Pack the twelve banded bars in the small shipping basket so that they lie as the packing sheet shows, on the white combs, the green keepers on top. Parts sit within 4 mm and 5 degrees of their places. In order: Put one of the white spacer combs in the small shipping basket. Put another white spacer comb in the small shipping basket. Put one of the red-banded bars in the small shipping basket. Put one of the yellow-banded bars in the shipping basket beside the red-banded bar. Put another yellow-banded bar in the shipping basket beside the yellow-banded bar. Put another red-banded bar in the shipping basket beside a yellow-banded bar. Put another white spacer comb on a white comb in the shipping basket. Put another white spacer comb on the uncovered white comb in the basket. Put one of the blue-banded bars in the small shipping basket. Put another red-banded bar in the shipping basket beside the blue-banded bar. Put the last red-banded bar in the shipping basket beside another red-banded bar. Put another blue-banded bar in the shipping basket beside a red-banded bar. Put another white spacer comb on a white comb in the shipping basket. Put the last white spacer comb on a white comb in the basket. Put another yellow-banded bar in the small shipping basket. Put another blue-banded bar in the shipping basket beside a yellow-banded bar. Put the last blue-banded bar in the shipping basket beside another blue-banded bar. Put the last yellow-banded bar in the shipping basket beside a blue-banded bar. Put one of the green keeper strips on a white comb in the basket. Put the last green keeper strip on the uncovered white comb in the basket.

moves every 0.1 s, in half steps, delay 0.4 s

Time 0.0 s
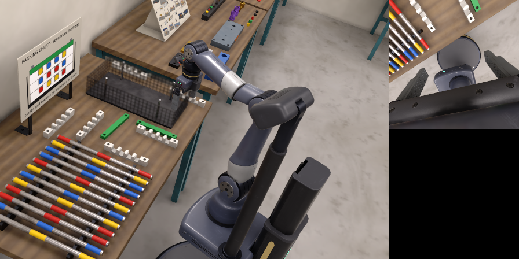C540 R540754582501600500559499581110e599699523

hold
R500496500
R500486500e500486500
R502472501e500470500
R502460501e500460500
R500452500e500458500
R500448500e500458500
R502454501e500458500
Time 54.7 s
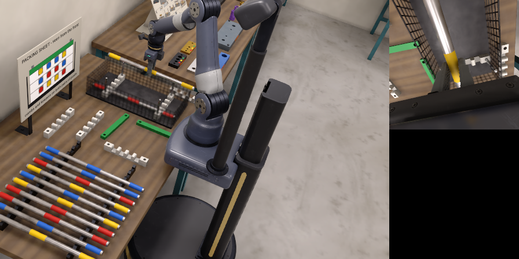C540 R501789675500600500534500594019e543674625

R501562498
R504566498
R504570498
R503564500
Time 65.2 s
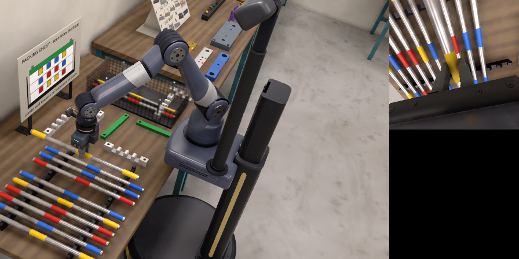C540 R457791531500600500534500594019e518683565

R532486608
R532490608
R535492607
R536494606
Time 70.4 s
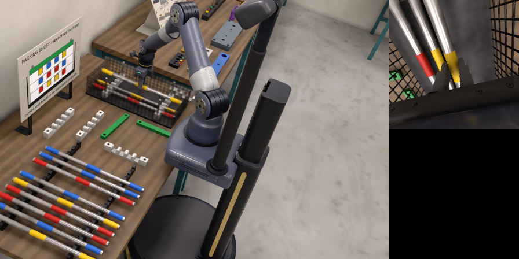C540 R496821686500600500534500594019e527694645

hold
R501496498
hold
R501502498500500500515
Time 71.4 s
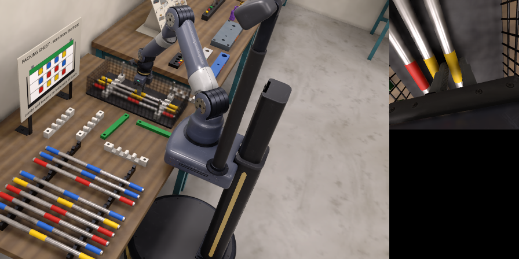C540 R496831686500600500534500594027e523701650

R501454496
R499428484
R495410469
R488412445
R480428420
R476446405
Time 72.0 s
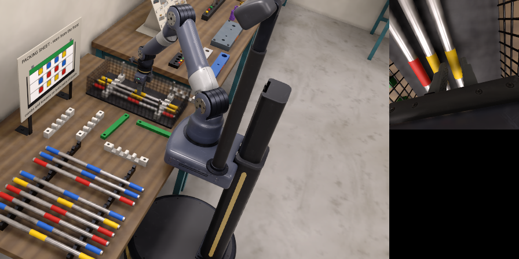C540 R496826685500600500534500594027e525698648

R476460398
R476470395
R474478394
R474484391
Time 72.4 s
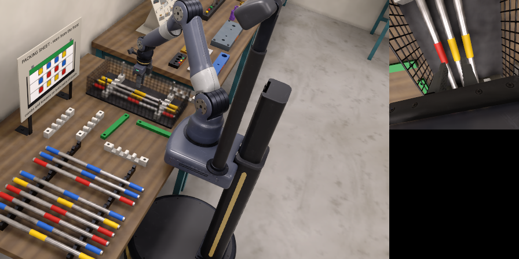C540 R493809674500600500534500594027e529685635

R475488390
R475492390
R474496391
R474498391
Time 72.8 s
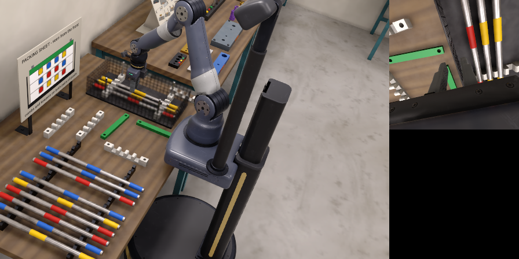C540 R487802652500600501534499594027e530677620

R474498391
R472500390
R472500390
R473500388
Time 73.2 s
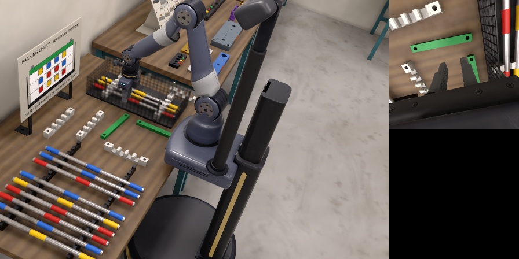C540 R482800628500600501534499594027e529674608

R472500390497502500500
R474500391
R473500388
R473500388
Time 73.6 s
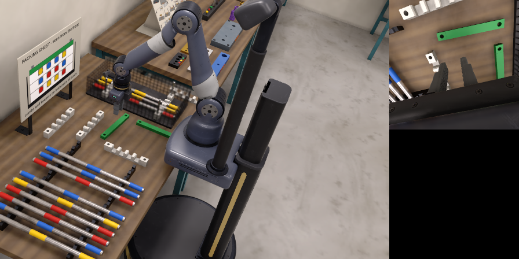C540 R476800604500600501534499594027e526674597

R472500390
R473500393
R474500391
R474500391
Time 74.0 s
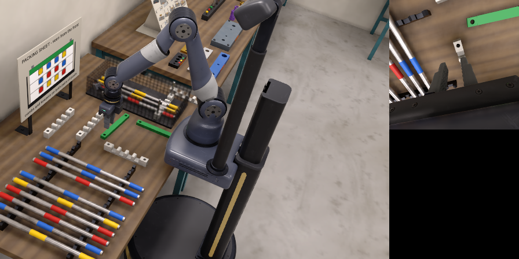C540 R471800581500600501535499594027e523676587

R474500394
R475500400
R480500410
R487500435
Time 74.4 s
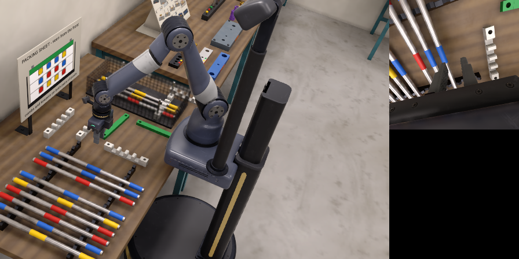C540 R465800557500600501535499594027e519680575

R492498460
R495498482
hold
hold
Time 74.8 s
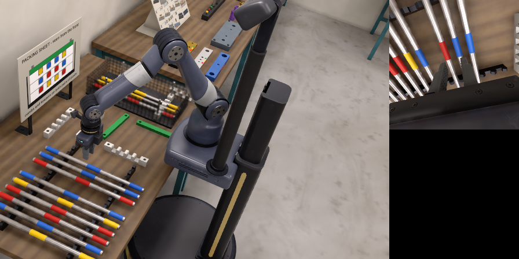C540 R459800535500600501535499594027e515686564

hold
hold
hold
R502498504
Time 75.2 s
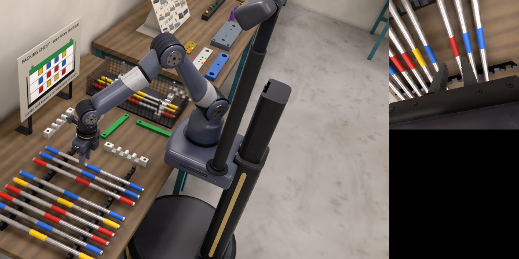C540 R458800529500600500535500594027e514688561

hold
R502498504
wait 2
R502514501500500500504
R502534501
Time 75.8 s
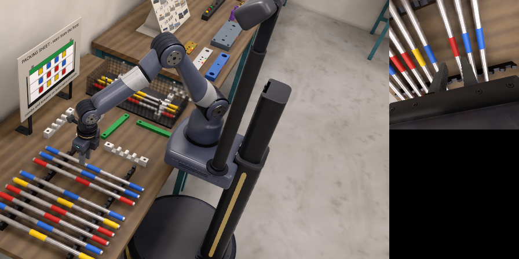C540 R458800530500600500535500594027e514687562

R500562500
R502580501500498500500
R502584501
R502574501
R502560501
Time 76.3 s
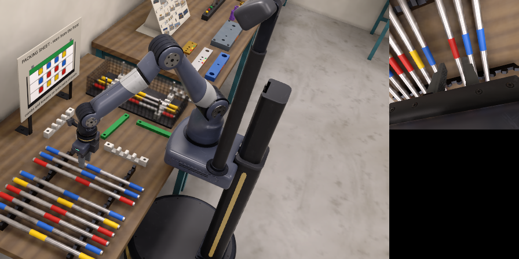C540 R458805530500600500535500594031e513689561

R503550502
R502536501
R502526501
R502514501
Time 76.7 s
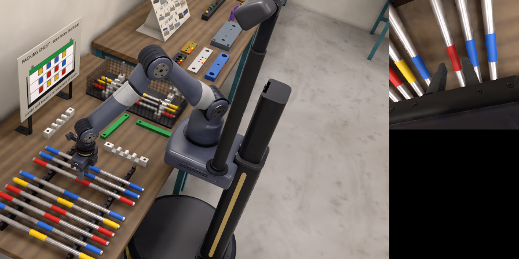C540 R458822529500600500534500594031e506698557

hold
hold
hold
hold
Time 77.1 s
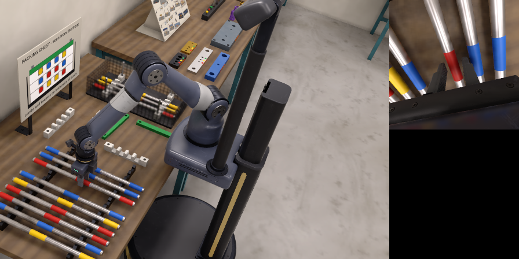C540 R458830530500600500534500594031e502704555

R502498501500500500469
hold
hold
hold
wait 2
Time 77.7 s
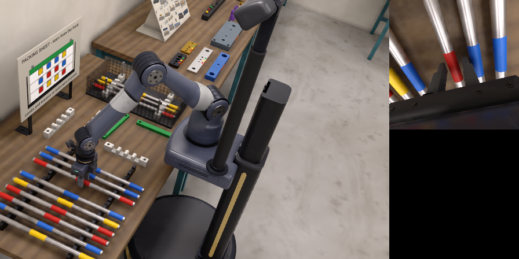C540 R458830530500600500534500594026e502704555

R502496501
R502480501
R502458501
R500428500
R502410501
R500422500
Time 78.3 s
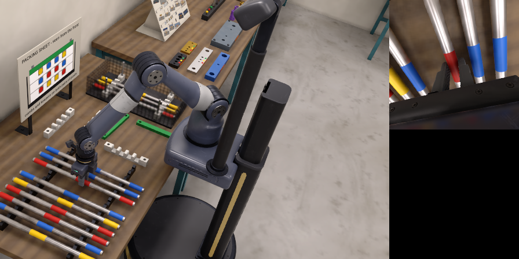C540 R458830530500600500534500594019e502704555

R502452501
R502476501
hold
hold
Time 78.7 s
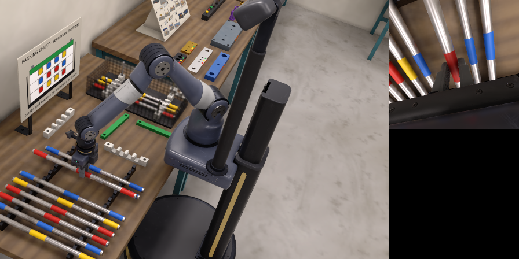C540 R458816530500600500534500594019e507697557

hold
R502476501
R502454504
R506424516
R510408531
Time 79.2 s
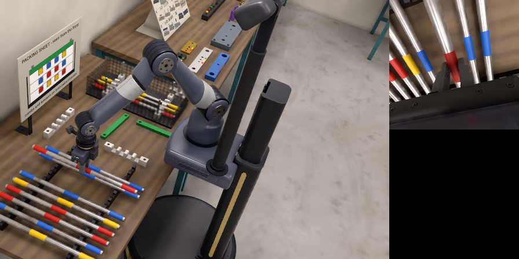C540 R458813530500600500534500594019e509694559

R515406552
R520420568
R526434584
R528448593
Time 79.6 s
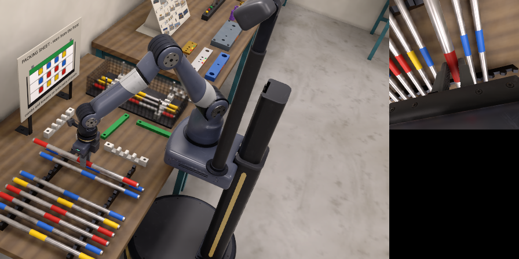C540 R458802532500600500534500594019e513689561

R529462601
R531472602
R530480604
R530486604
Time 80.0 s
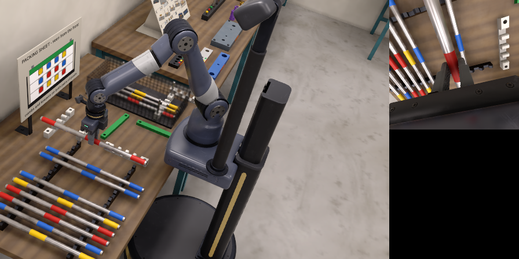C540 R463787547500600500534500594019e523678572

R531490605
R532492603
R537494604
R540494604
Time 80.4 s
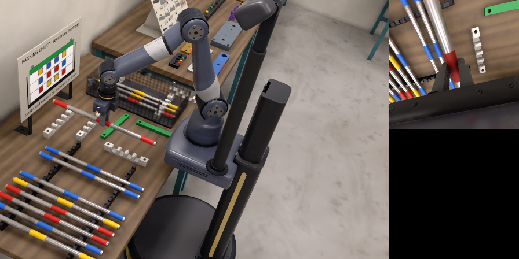C540 R469783569500600500534500594019e532672583

R541494602
R543494599
R545494600
R545494600
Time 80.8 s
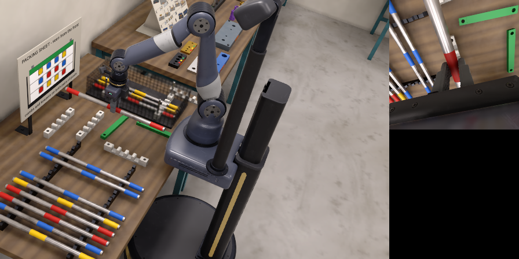C540 R476783591500600500534500594019e538669591

R547494599
R549494598
R550494599
R550494599
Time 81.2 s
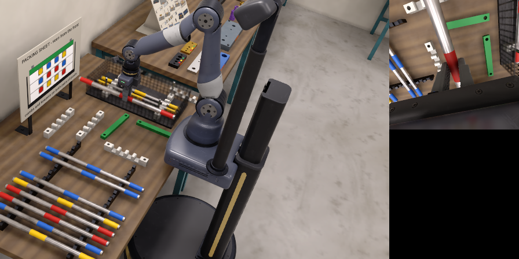C540 R485782612500600500534500594019e544667597

R551494597
R551496597
R551496597
R551494597
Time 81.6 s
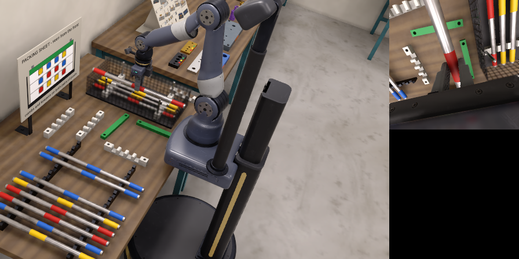C540 R495782633500600500534500594019e548666602

R553494596
R552496593
R548496588
R545494578
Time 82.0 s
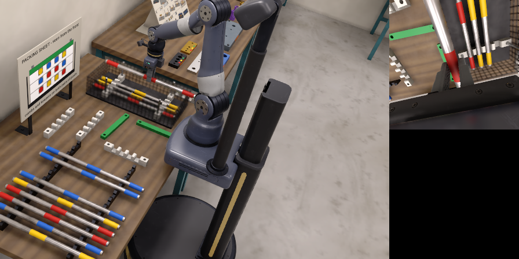C540 R506782654500600499534500594019e550667609

R533494557
R519494535
R508496516502500501500
hold
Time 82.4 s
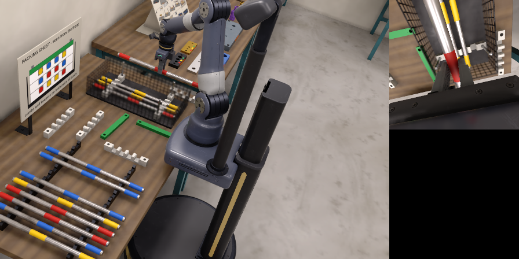C540 R517782673500600499534501594019e551669618

hold
hold
hold
hold
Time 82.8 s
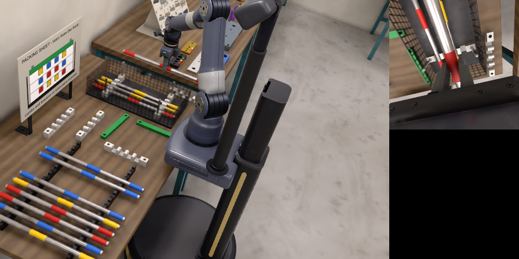C540 R520783680500600500534500594019e552671623

R500492497
hold
R500494497
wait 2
R486496510
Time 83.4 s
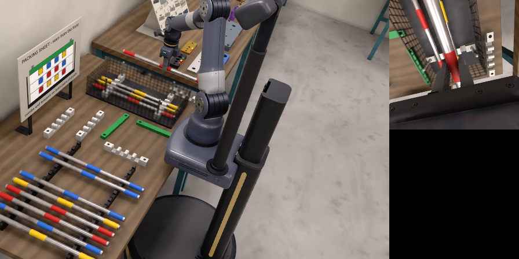C540 R520783679500600500534500594019e552670622

R468502521
R442516540
R427530551
R424548552
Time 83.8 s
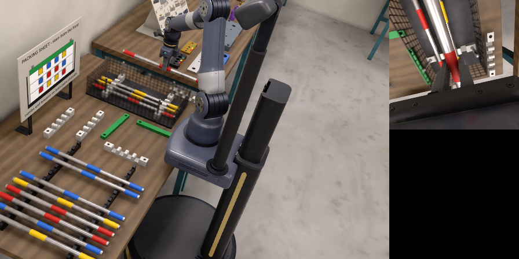C540 R520783679500600500534500594019e551671622

R436562543
R462568527
R482566512
R496564502
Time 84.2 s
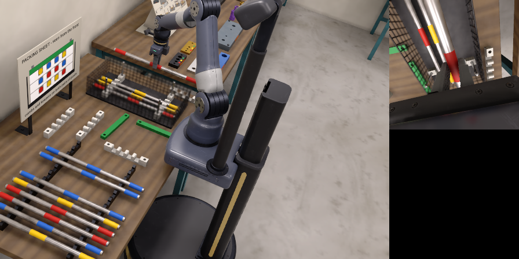C540 R507789689500600500534500594019e544676631

R501562498
R504566498
R504570498
R504566498
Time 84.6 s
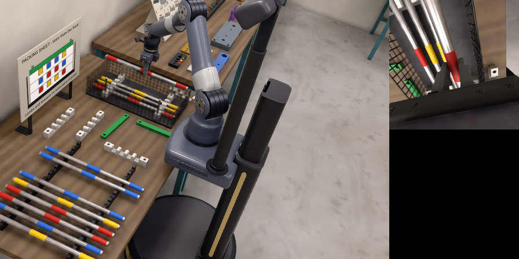C540 R499805694500600500534500594019e534687643

R501554498
R501538498
R501524498
R504508498
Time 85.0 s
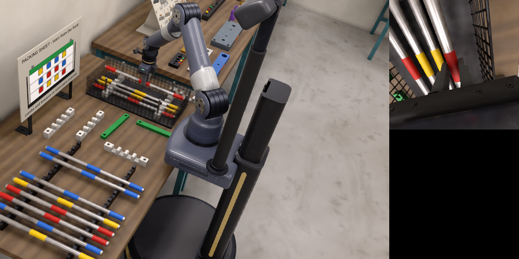C540 R499821694500600500534500594019e529696650

hold
R501496498
hold
R501500498500500500515
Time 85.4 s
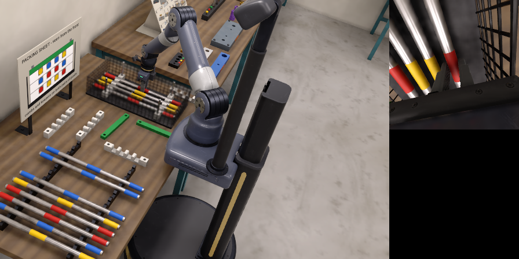C540 R499830694500600500534500594019e526703654

R501500498500500500508
hold
hold
hold
hold
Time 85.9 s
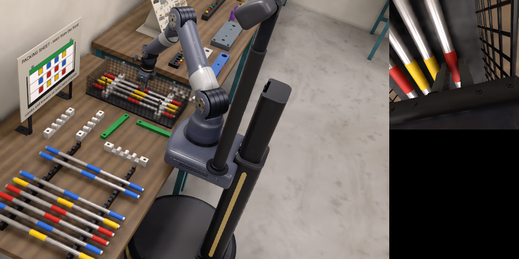C540 R499830694500600500534500594019e526703654

R501482498
R503460500
R507430500
R517410500
R537404504500502500500
R559414507
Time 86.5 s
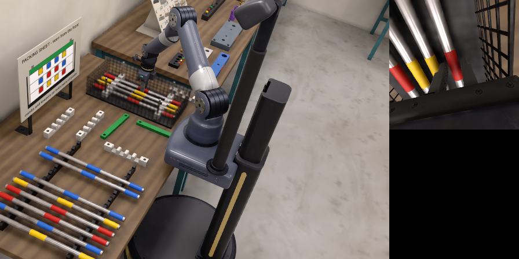C540 R499828694500600500534500594027e527702654

R579432509498502499500
R592452511498502499500
R600470511500502500500
R604482512500502500500
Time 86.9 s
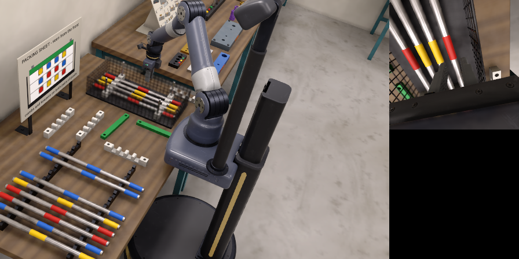C540 R505810695500600500535500594027e533691647

R606490513501504498500
R607496514
R606500513
R604500512500502500500
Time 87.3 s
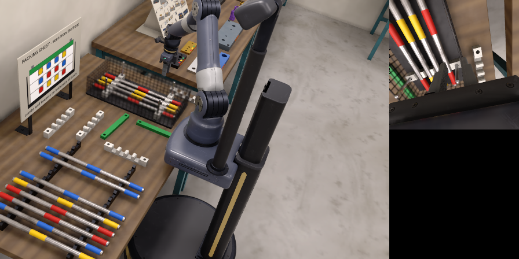C540 R525800697499600500536500593027e546682643

R600498511
R588498511501502498500
R561500507
R537500504
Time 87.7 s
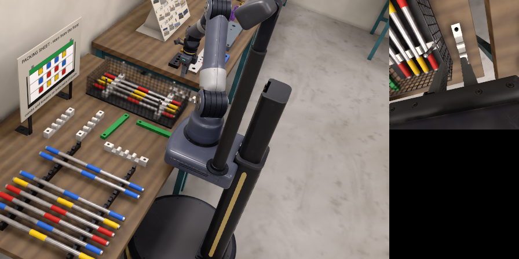C540 R548800700499600500538500593027e557680643

R516500502
hold
R500498500
hold
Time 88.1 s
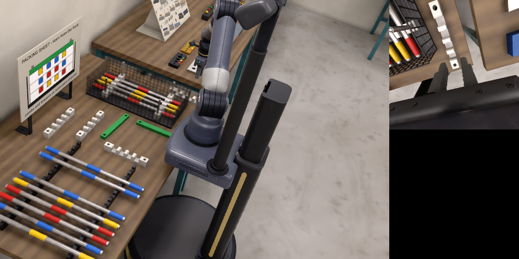C540 R564800702499600500539500592027e566680644

hold
hold
R489510502500500500540
R478522504500500500540
R474536506498500499540
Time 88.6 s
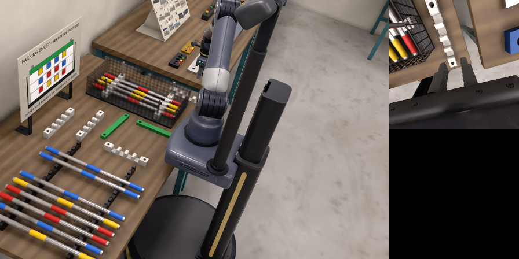C540 R566800703500600500539500592027e567680644

R475544507
R479550505
R486552502
R492554501
R493556503
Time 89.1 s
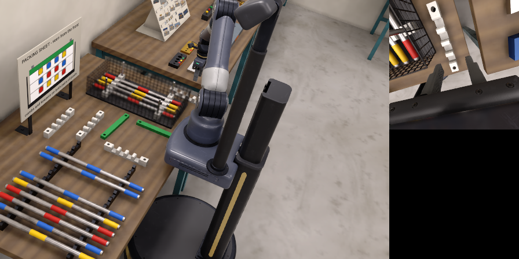C540 R562804704500600500539500592049e565683648

R496558499
R498560499
R501554498
R501548498
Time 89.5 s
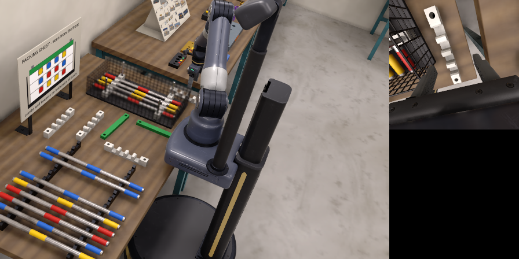C540 R559816705500600499539500592071e563690655

R500538497
R500528497
R500514500
R500504500
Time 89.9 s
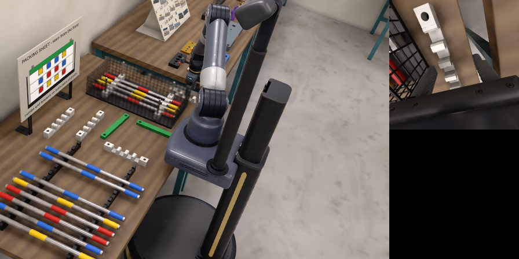C540 R558829705500600499539500592071e562698663

hold
hold
R500498500500498500460
R501498498500498500460
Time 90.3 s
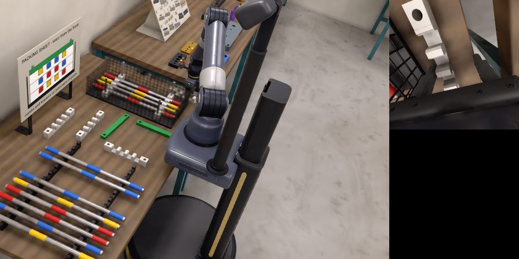C540 R558835705500600499539500592071e562702666

R501498498500500500460
R500498500502500501460
R498500499502500501460
R500500497500500500460
R501498498500500500467
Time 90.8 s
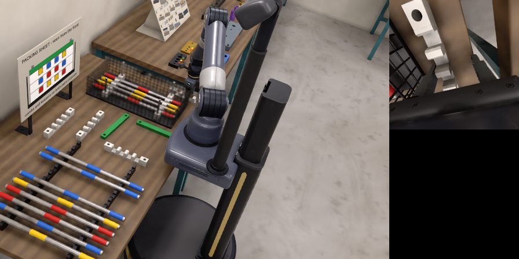C540 R558835705500600500538500593060e562702666

R500498500
hold
hold
R501488498
